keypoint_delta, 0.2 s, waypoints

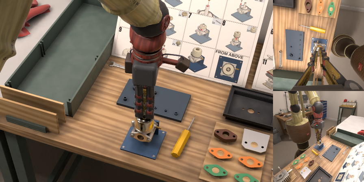R 37 823 745, 1 100 1, -17 1 -99, 6. Base. Camera 947, 1 71 70, 100 -2 0

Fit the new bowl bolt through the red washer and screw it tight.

R500501501506500490494499507 B500500500
